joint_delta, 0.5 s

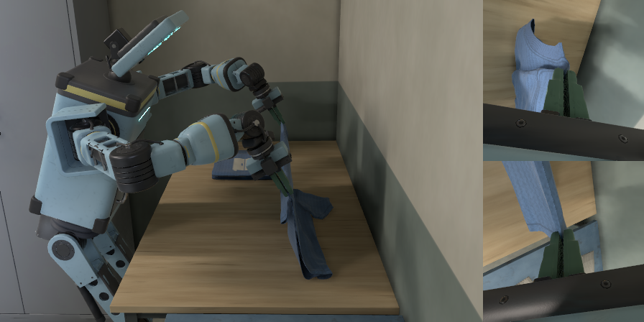R joints 116 60 -87 100 75 -75 -47, 589 -351 279, 49 0 -87, 87 -3 49, 3. L joints 118 54 -90 101 74 -75 -42, 596 299 283, 51 -1 -86, 86 -2 51, 3. Torso joints 458. Base. Camera 529 -1630 831, -4 94 -34, 100 3 -3

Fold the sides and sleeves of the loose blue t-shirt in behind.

R475545496577491499535498 L477540495577488495538498 B500500500
